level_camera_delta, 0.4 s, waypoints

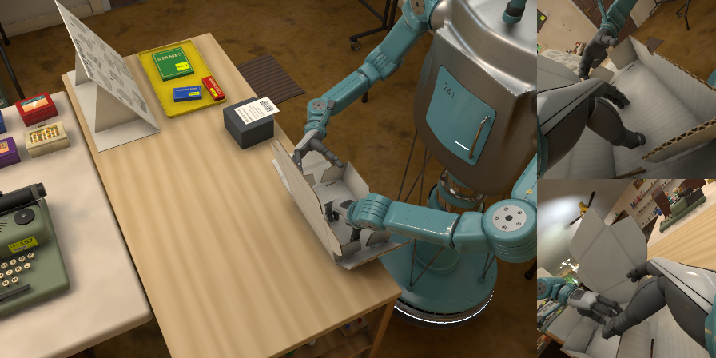R 131 1051 923, 43 9 -90, -90 0 -44, 96, tips 15 -12 123, 21 106 124, 5 107 125. L 188 1122 792, -1 100 0, 51 0 -86, 65, tips 15 -7 124, 21 -86 125, 5 -88 125. Base. Camera 1899, 0 76 65, 100 1 0

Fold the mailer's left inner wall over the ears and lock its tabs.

R516504508500500500500t500500500i500501500m499499500 L502508499500500499502t500501500i500498500m500500500 B500500500
